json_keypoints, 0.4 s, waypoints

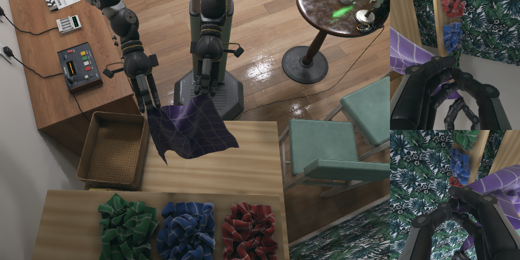R 681 -185 1337, 85 29 -44, -42 -15 -90, 0, tips 0 -4 145, 23 -1 145, 0 12 149, -23 -5 144. L 633 -29 1339, 89 -9 -45, 45 -6 89, 0, tips 0 3 144, 23 -7 145, 0 -10 149, -23 5 144. Base. Camera 1026 -30 2008, -38 -3 -93, -3 100 -3
{"right": {"points": [579.4, -219.2, 1390.3, 685.4, -183.2, 1345.9, 677.0, -186.1, 1328.0], "thumb": [0.0, -4.3, 145.5], "index": [23.0, -0.5, 144.6], "middle": [0.0, 12.2, 149.1], "ring": [-23.0, -5.0, 144.1]}, "left": {"points": [526.2, -18.4, 1393.3, 637.1, -29.7, 1347.8, 628.1, -28.5, 1330.0], "thumb": [0.0, 3.5, 144.0], "index": [23.0, -7.4, 144.7], "middle": [0.0, -9.7, 149.0], "ring": [-23.0, 5.0, 144.2]}, "base": [0.0, 0.0, 0.000]}

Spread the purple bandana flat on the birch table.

{"right": {"points": [579.1, -217.5, 1390.7, 685.0, -181.5, 1346.3, 676.7, -184.5, 1328.4], "thumb": [0.0, 7.6, 139.5], "index": [23.0, 0.0, 144.9], "middle": [0.0, -1.1, 144.3], "ring": [-23.0, -5.4, 143.9]}, "left": {"points": [525.9, -16.8, 1393.5, 636.8, -28.2, 1348.0, 627.8, -27.0, 1330.2], "thumb": [0.0, -5.9, 139.0], "index": [23.0, -7.1, 144.6], "middle": [0.0, 2.2, 144.0], "ring": [-23.0, 5.3, 144.0]}, "base": [0.0, 0.0, 0.001]}
